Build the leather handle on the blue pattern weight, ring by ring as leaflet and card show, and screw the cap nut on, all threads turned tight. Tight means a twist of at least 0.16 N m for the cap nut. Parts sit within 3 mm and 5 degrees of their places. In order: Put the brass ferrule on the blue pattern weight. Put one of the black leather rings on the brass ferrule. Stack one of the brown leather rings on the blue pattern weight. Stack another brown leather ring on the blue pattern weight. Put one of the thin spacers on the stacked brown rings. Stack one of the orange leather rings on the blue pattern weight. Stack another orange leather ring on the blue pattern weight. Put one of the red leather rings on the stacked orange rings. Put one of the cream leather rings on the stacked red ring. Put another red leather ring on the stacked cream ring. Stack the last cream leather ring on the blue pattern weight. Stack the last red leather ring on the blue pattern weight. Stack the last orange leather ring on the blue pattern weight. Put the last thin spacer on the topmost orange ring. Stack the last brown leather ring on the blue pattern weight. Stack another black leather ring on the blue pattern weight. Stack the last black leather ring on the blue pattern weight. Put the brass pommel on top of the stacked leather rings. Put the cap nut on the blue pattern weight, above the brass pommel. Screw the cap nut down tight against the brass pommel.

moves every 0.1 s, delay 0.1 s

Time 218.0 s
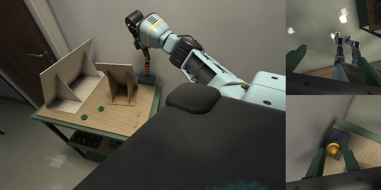C546 R508591418532594513538500408036e540552354 L423547222500600499569500572110e391512155 E454546

R501501501500498500500
R500500501500480500500
R499500502500457500500
R500500501500445500500
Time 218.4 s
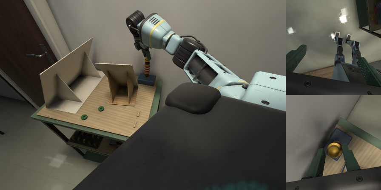C546 R508591419526594523565500424036e548554354 L423547222500600499569500572110e391512155 E454546

R500500501500442500500
R498500501500442500500
R498500500500443500500
R498500500500446500500
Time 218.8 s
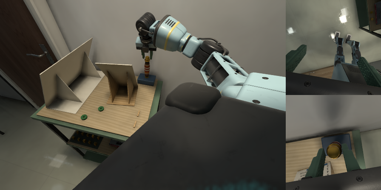C546 R507591419500594534600500502036e566555353 L423547222500600499569500572110e391512155 E454546

R498499500500449500500
R498500499500452500500
R499500499500453500500
R500500500500455500481
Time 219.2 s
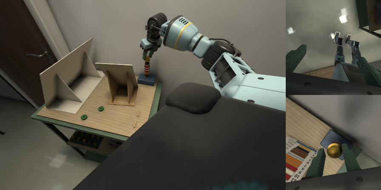C546 R507591419477594525572500569036e572554351 L423547222500600499569500572110e391512155 E454546

R500500500500469500500e498496501
R499500500500487500500
R500500500500497500500
hold
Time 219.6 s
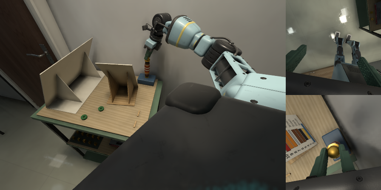C546 R507591418470594517550500587024e571553351 L423547222500600499569500572110e391512155 E454546

R500500500500514500500
R501500501500533500490
R501500501500544500500
R501500501500547500500
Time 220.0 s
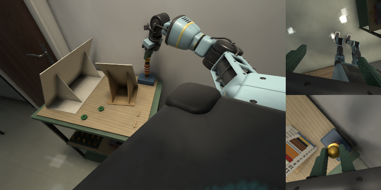C546 R507591419480594528581500559024e572553351 L423547222500600499569500572110e391512155 E454546

R501500501500548501500
R501500500500549501500
R501500500500549500500
R501500500500546500500
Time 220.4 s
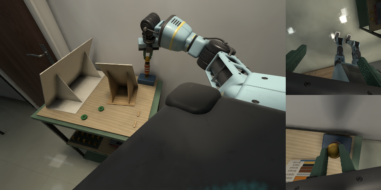C546 R507591419504594534600500491024e564554353 L423547222500600499569500572110e391512155 E454546

R501500500500541501500
R501500499500537501500
R501500499499531501500
R500500499500526501500
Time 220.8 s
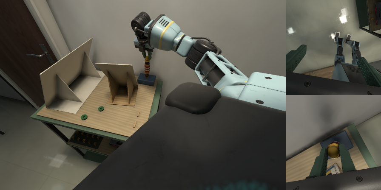C546 R508591419521594527578500437025e554554354 L423547222500600499569500572110e391512155 E454546

R500500499500519500500
R500500500500509500500
hold
hold
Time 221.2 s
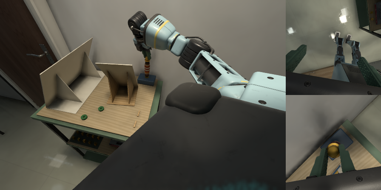C546 R508591419525594524570500428024e550554354 L423547222500600499569500572110e391512155 E454546

R500500500500500500521
hold
hold
hold
R500496500
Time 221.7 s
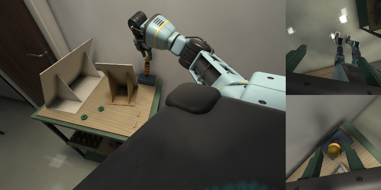C546 R508591419525594524570500428045e550554354 L423547222500600499569500572110e391512155 E454546

R501488499
R501479496
R503472491
R505469484e513486500
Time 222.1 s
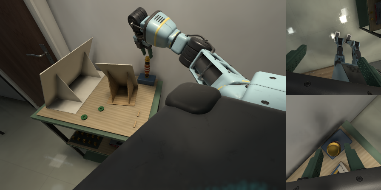C546 R508585417525594524570500428045e551551354 L423547222500600499569500572110e391512155 E454546

R507470476e521483499
R508475471e524483498
R509483470e525486497
R508491474e521489497
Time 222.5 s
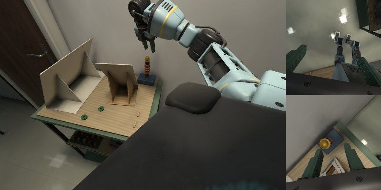C546 R512572405525594525570501428045e561544354 L423547222500600499569500572110e391512155 E454546

R506497481e516494497
R503499489e509496498
R501501495
hold
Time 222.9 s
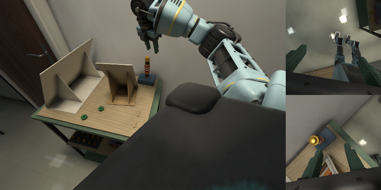C546 R514571399525594524570500428045e566542353 L423546221500600499569500572110e391512155 E454546

hold
hold
hold
hold
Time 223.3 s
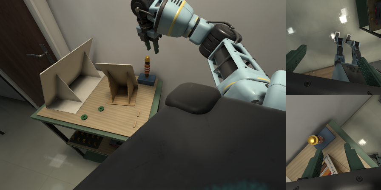C546 R514571399525594524570500428045e566542353 L423546221500600499569500572110e391512155 E454546

hold
hold
hold
hold
